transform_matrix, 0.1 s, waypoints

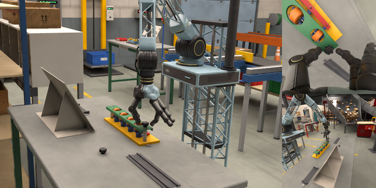R 546 352 112, 0 0 -100, -70 72 0, 44, tips 0 -35 176, 30 118 162, 0 32 178, -30 123 159. Base. Camera 1297 1668 645, -47 -85 -26, -88 47 3
matrix: -0.715 -0.699 -0.002 0.546 -0.699 0.715 0.003 0.352 -0.001 0.003 -1.000 0.112; gripper: 0.044; thumb: 0.000 -0.035 0.176; index: 0.030 0.118 0.162; middle: 0.000 0.032 0.178; ring: -0.030 0.123 0.159
base: 0.000 0.000 0.000

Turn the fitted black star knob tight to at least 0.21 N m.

matrix: -0.338 -0.941 -0.002 0.547 -0.941 0.338 0.002 0.353 -0.001 0.003 -1.000 0.112; thumb: 0.000 -0.035 0.175; index: 0.030 0.122 0.159; ring: -0.030 0.126 0.156
